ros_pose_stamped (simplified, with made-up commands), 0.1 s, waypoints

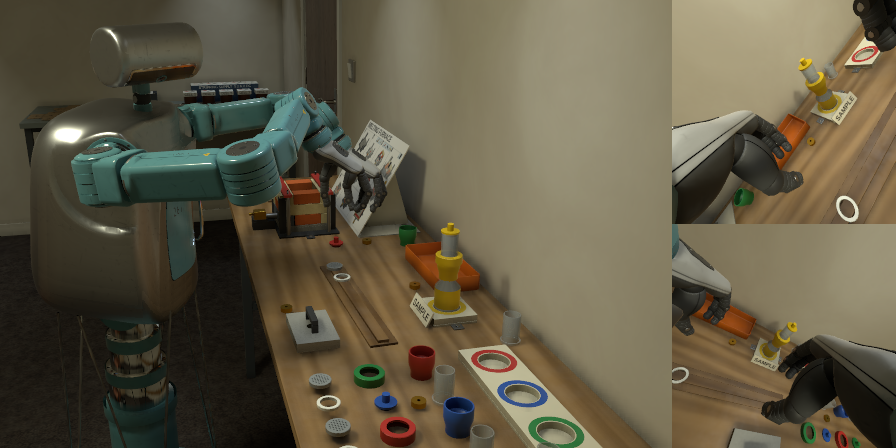R 497 -39 263, -8 7 -99, 100 -3 -8, 49, tips 15 14 124, 21 79 126, 4 79 126. L 536 131 204, -2 -1 -100, -100 1 2, 33, tips 15 -23 125, 22 -71 126, 4 -70 126. Base. Camera 563 -1447 699, -5 94 -32, 100 6 -1
right_pose: {position: {x: 0.4968, y: -0.0388, z: 0.2634}, orientation: {x: -0.719, y: -0.693, z: 0.002, w: 0.052}}
right_gripper: {position: 0.0493}
right_thumb: {thumb_x: 0.0152, thumb_y: 0.0144, thumb_z: 0.1244}
right_index: {index_x: 0.0208, index_y: 0.0786, index_z: 0.1257}
right_middle: {middle_x: 0.0036, middle_y: 0.0788, middle_z: 0.1259}
left_pose: {position: {x: 0.5364, y: 0.1314, z: 0.2040}, orientation: {x: 0.705, y: -0.709, z: -0.003, w: 0.013}}
left_gripper: {position: 0.0330}
left_thumb: {thumb_x: 0.0152, thumb_y: -0.0225, thumb_z: 0.1246}
left_index: {index_x: 0.0217, index_y: -0.0707, index_z: 0.1259}
left_middle: {middle_x: 0.0040, middle_y: -0.0704, middle_z: 0.1255}
base: {forward: 0.0000, left: 0.0000, turn_left: 0.000}

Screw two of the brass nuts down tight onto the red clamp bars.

right_pose: {position: {x: 0.4966, y: -0.0376, z: 0.2637}, orientation: {x: -0.719, y: -0.693, z: -0.003, w: 0.057}}
right_gripper: {position: 0.0498}
right_thumb: {thumb_x: 0.0155, thumb_y: 0.0143, thumb_z: 0.1244}
right_index: {index_x: 0.0217, index_y: 0.0794, index_z: 0.1257}
right_middle: {middle_x: 0.0036, middle_y: 0.0789, middle_z: 0.1258}
left_pose: {position: {x: 0.5369, y: 0.1323, z: 0.2038}, orientation: {x: 0.705, y: -0.709, z: -0.002, w: 0.013}}
left_thumb: {thumb_x: 0.0151, thumb_y: -0.0220, thumb_z: 0.1246}
left_middle: {middle_x: 0.0040, middle_y: -0.0705, middle_z: 0.1255}
base: {forward: 0.0281, left: -0.0987, turn_left: -0.091}
